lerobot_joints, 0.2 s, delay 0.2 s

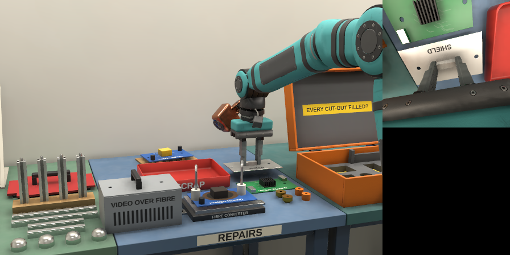R joints 7 11 99 0 71 3, 745 -89 47, -1 0 -100, 18 98 0, 35. Camera -357 670 454, 87 -45 -23, -46 -89 0
{"j1.pos": 7.5, "j2.pos": 10.7, "j3.pos": 98.8, "j4.pos": 0.2, "j5.pos": 70.5, "j6.pos": 2.7, "grip.pos": 32}

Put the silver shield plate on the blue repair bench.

{"j1.pos": 7.7, "j2.pos": 11.9, "j3.pos": 100.8, "j4.pos": 0.0, "j5.pos": 67.3, "j6.pos": 2.4, "grip.pos": 49}
